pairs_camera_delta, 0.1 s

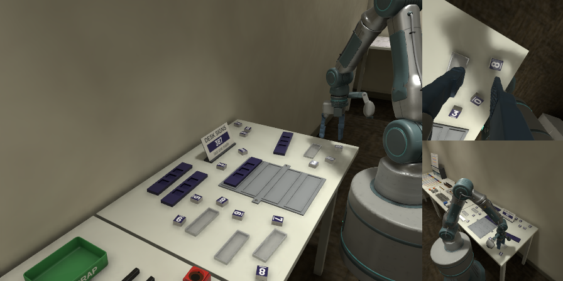R 521 -18 1398, 12 92 37, 91 5 -41, 54. Base. Camera 678, -1 -90 -44

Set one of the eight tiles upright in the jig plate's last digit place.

position x=+31 y=+12 z=+24 rotation rx=+0.3 ry=-0.3 rz=-1.3 | base forward=+0 left=+0 turn_left=+0.0
